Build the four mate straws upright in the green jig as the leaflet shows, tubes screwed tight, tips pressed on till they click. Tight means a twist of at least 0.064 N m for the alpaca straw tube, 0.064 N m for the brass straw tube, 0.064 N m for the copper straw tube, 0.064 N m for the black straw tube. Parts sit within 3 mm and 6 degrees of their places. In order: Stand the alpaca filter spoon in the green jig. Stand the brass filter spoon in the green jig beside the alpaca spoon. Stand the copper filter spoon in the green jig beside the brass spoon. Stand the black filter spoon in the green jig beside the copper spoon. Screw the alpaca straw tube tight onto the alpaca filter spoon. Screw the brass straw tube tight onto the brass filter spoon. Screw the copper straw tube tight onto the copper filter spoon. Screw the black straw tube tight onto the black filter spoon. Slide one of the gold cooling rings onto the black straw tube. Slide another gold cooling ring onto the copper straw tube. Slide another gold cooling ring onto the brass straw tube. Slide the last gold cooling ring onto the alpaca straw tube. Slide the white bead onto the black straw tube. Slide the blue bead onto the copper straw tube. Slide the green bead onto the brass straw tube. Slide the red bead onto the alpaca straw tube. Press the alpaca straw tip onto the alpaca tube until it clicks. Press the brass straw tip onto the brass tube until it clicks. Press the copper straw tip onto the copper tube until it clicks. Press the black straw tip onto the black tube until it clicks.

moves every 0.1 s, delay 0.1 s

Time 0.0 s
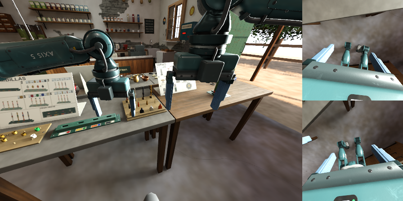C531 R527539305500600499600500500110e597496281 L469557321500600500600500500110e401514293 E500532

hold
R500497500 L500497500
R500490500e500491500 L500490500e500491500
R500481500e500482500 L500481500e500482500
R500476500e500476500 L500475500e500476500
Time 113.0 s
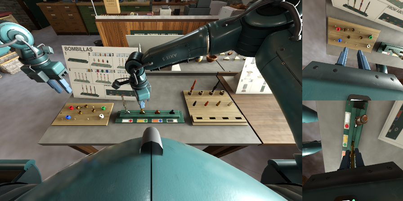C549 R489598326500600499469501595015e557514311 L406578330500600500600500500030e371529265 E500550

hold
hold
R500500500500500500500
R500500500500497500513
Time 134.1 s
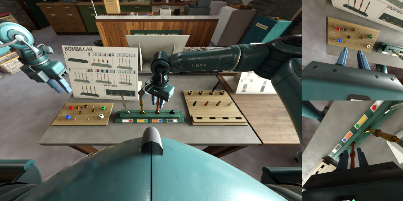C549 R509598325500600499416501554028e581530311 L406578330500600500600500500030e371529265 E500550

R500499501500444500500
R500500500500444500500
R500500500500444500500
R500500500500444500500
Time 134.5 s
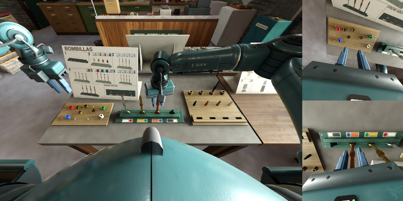C549 R509598325500600499405500468028e581530311 L406578330500600500600500500030e371529265 E500550

R500500500500444500500
R500500500500445500500
R500500500500445500500
R500500500500445500500
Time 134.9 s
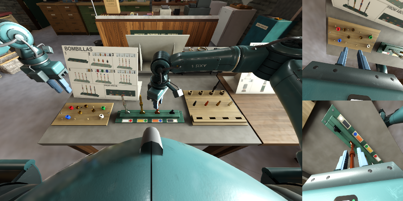C549 R509598325500600499457499410028e582531311 L406578330500600500600500500030e371529265 E500550

R500500500500444500500e499497500
R500500500500445500500
R500500500500444499500
R500500500500444499500
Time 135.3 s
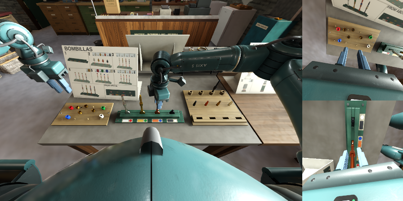C549 R509598325500600500534500406028e582531311 L406578330500600500600500500030e371529265 E500550

R500500500500444500500
R500500500499444500500
R500500500499444500500
R500500500500444500500
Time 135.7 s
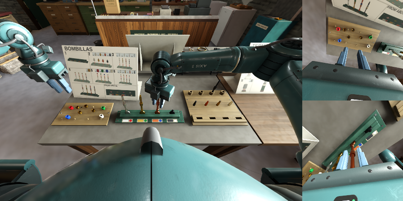C549 R509598325500600500591500459028e582532311 L406577330500600500600500500030e371529265 E500550

R501500500500445500500
R501500500500445500500
R500500500500444500500e499497500
R499500500500445500500
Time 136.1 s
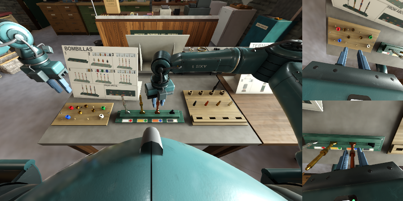C549 R509598325500600499593500536028e582533310 L406577330500600500600500500030e371529265 E500550

R499500500500450499500
R500500500500460499482
R500501500500490500500
R500500500500523500500
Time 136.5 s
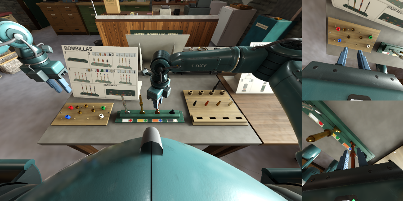C549 R509597325500600499553500585026e582532311 L406577330500600500600500500030e371529265 E500550

R500500500500544500500
R500500500500552500500
R501500500500555500493
R501500500500556500500e500498500
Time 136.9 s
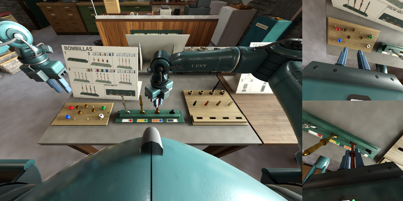C549 R509597325500600499578500562015e582532311 L406577330500600500600500500030e371529265 E500550

R500500500500556500500
R500500500501556500500
R500501500500556500500
R500501500500556500500e499496500
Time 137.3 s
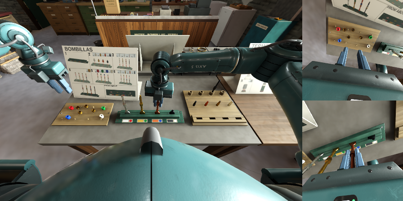C549 R509598325500600499598500478014e582533311 L406578330500600500600500500030e371529265 E500550

R500500500500556500500
R500500499500556500500
R501500499500555500500
R501500500500556500500
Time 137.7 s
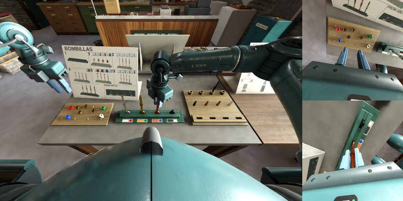C549 R509598325500600499552499415014e582531311 L406578330500600500600500500030e371529265 E500550

R500500500500556500500
R500500500500556500500
R500500499500555500500
R500501499500556500500e499496500
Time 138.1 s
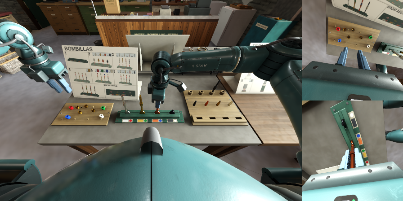C549 R509598325500600500486500401014e582532310 L406578330500600500600500500030e371529265 E500550

R500500499499555500500
R500500500499556500500
R500500500499556500500
R500500499500556500500
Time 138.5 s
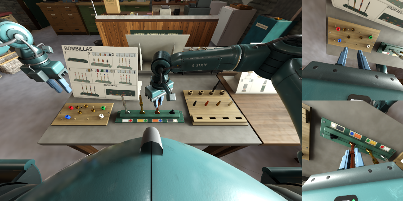C549 R509598325500600500419500441015e582530310 L406577330500600500600500500030e371529265 E500550

R500500499500556500500
R500500500500555500500
R500500500499555500500e499496500
R500500500499556500500
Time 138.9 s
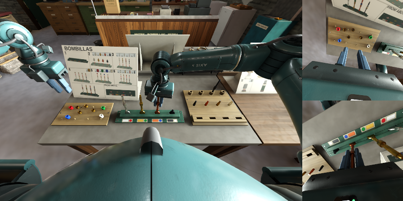C549 R509598325500600500401500517014e582530310 L406577330500600500600500500030e371529265 E500550

R500500499500556500500
R500500499500555500500
R500500499500550500500
R500500500499542501500
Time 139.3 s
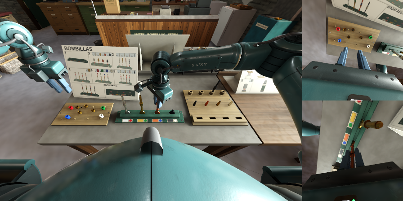C549 R509598325500600500451500587014e581529310 L406577330500600500600500500030e371529265 E500550

R500500500499526500500
hold
R500500499500502500500
hold
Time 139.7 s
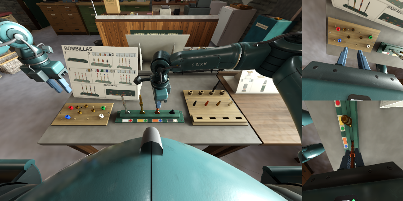C549 R509598325500600499489501599014e581529310 L406577330500600500600500500030e371529265 E500550

hold
R500500500499483500513
R500500500499466500500
R500500500500453500500
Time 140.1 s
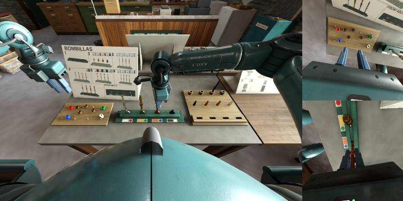C549 R509598325500600500481500598017e581529310 L406577330500600500600500500030e371529265 E500550

R500500500500448500500e500499500
R500500500500445499500
R500500500500444499500
R500501500500444500500
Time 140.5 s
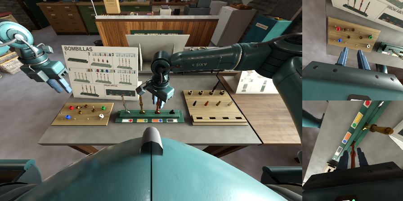C549 R509598325500600499421501562027e581529310 L406577330500600500600500500030e371529265 E500550

R500500500500444500500
R500500500500444500500
R500500500500444500500
R500500500500445500500
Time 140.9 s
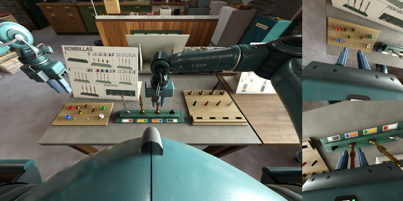C549 R509598325500600499401500487027e581531311 L406578330500600500600500500030e371529265 E500550

R500500500500444500500e499497500
R500500500500444500500
R500500500500444500500
R500500500500445500500
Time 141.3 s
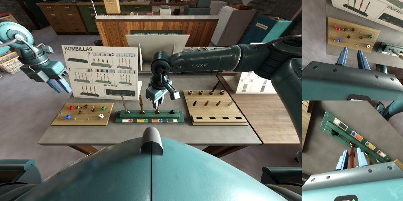C549 R509598325500600500440500420027e582530311 L406578330500600500600500500030e371529265 E500550

R500500500500444500500
R500500500500445499500
R500500500500445499500
R500500500499444500500
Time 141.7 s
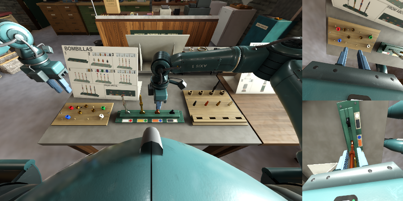C549 R509598325500600500515500401027e582531311 L406577330500600500600500500030e371529265 E500550

R500500500499444500500
R500500500500444500500
R500500500500444500500e499497500
R500500500500444500500
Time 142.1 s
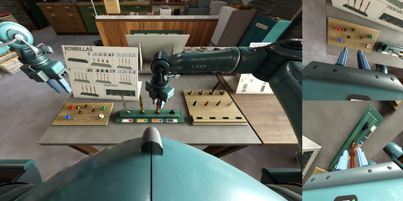C549 R509598325500600499575499434027e582533311 L406577330500600500600500500030e371529265 E500550

R500500500500444500500
R500500500500445500500
R500500500500445500500
R500500500500444499500
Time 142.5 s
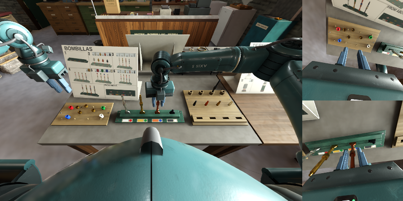C549 R509598325500600499598500517027e582532310 L406577330500600500600500500030e371529265 E500550

R500500500500445499500
R500500500500449500500
R500500500500461500482
R500500500500491500500
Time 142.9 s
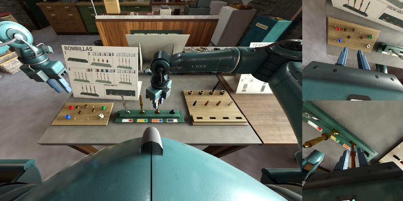C549 R509598325500600499558500581027e582533311 L406577330500600500600500500030e371529265 E500550

R500500500500522500500e500497500
R500500500500544500500
R500500500500553500500
R500500500500556500500
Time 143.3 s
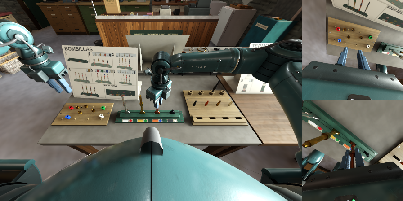C549 R509598325500600499564501577015e582533310 L406578330500600500600500500030e371529265 E500550

R500500500500555500494
R500500500500556500500e499496500
R501500500500556500500
R501500500500556500500
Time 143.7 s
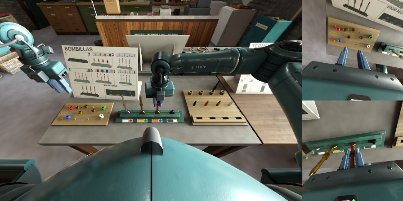C549 R509598325500600499600500498015e582533311 L406578330500600500600500500030e371529265 E500550

R500500500500555500500
R500500500500556500500
R500500500500556500500
R500500500500555500500
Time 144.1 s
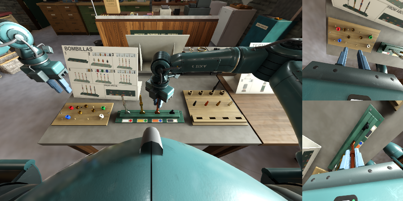C549 R509598325500600499568500427014e582532311 L406578330500600500600500500030e371529265 E500550

R500500500500555500500e499495500
R500500500500556500500
R500500499500556500500
R500500499500556500500
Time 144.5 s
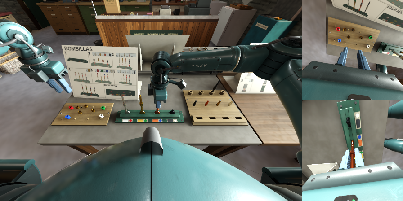C549 R509598325500600500496500400014e582531311 L406577330500600500600500500030e371529265 E500550

R500500499499556500500
R500500499499556500500
R500500499499556500500
R500500499500555500500
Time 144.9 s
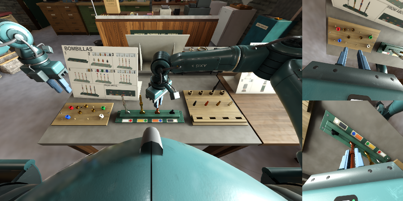C549 R509598325500600500425500433014e582531310 L406577330500600500600500500030e371529265 E500550

R500500499500556500500e499496500
R500500500500556500500
R500500500499556500500
R500500500499555501500
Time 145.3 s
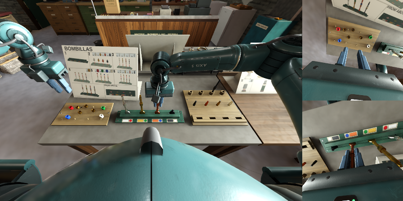C549 R509598325500600500400500507014e581530311 L406577330500600500600500500030e371529265 E500550

R500500499500556501500
R500500499500556500500
R500500499499555500500e499496500
R500500500499550500500
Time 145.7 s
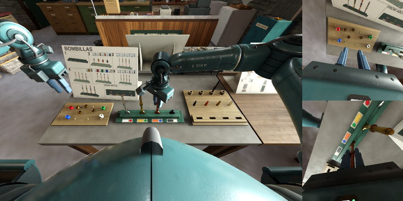C549 R509598325500600500435500576014e581530310 L406577330500600500600500500030e371529265 E500550

R500500500500542500500
R500500500500526500500
hold
hold
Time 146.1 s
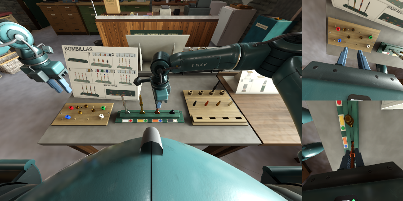C549 R509598325500600500487500599014e581529311 L406578330500600500600500500030e371529265 E500550

hold
R500500500500484500513
R500500500500466500500
R500500500500453500500
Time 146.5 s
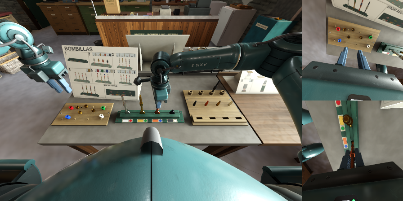C549 R509598325500600500481500598014e581529311 L406578330500600500600500500030e371529265 E500550

R500500500500448500500
R500500500500445500500
R500500500500444499500
R500500500500444499500
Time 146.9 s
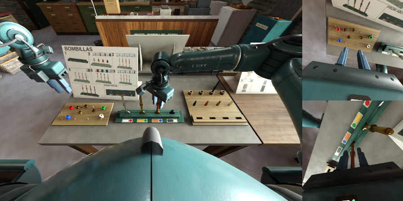C549 R509598325500600500428500569027e582530310 L406578330500600500600500500030e371529265 E500550

R500500500500444500500e499498500
R500500500499445500500
R501500500500445500500
R500500500500444500500
